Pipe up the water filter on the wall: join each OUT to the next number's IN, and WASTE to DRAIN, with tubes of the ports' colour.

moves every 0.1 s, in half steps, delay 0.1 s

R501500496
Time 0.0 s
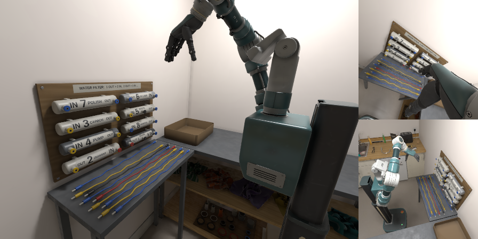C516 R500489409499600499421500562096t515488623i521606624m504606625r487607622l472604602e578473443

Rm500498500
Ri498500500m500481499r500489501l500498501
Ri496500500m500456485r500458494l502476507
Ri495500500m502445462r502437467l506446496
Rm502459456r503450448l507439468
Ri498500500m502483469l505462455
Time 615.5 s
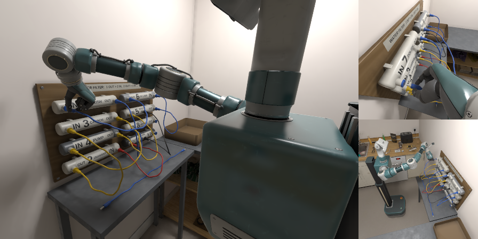C516 R404540403446583512554523581002t516534624i516558624m506545562r490543556l478542551e493511397

hold
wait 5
R499498499
R497494500
R497494500
R497496500
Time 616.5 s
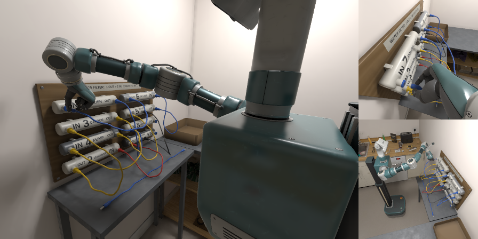C516 R404539403446583512554523581002t516534624i516558624m506545562r490543556l478542551e493511396

hold
hold
hold
R500498497
R497498500
R497498500
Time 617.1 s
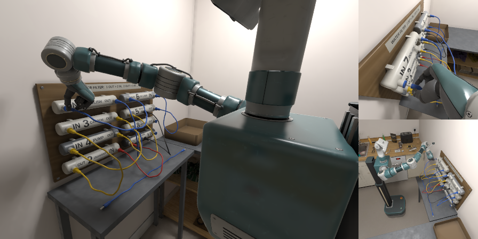C516 R403539404446583512554523581002t516534624i516558624m506545562r490543556l478542551e493511396

R499500499
R499500499
hold
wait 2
R500498497t501508498i501491497
R497498497i501492497
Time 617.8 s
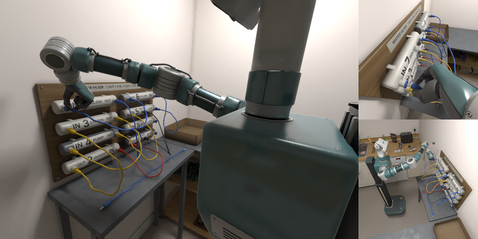C516 R402539404446583512554523581002t516534624i516558624m506545562r490543556l478542551e492511395

R496498499t501507499i501493498
R497498500
R497498500i501494498
R497500500t501507498i501492497
R494500500t501508498i501490497
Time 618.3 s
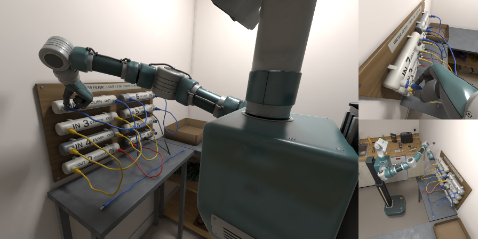C516 R401538405446583512554523581002t515535625i516559625m506545562r490543556l478542551e492511394

R494502500t502509497i502489496
Rt502511497i502488496
Rt503512496i503486495
Rt503513495i502485494
hold
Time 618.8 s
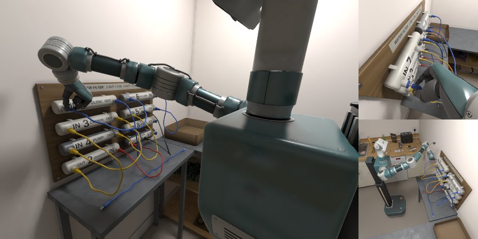C516 R401539405446583512554523581002t515535624i516559624m506545562r490543556l478542551e491511393

Rt503513496
hold
hold
R499498499
R499498496
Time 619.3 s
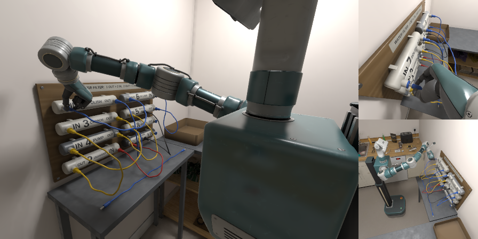C516 R401539405446583512554523581002t515535624i516558624m506545562r490543556l478542551e491511393

hold
R499498499
R500498500
R500500500
R499502499
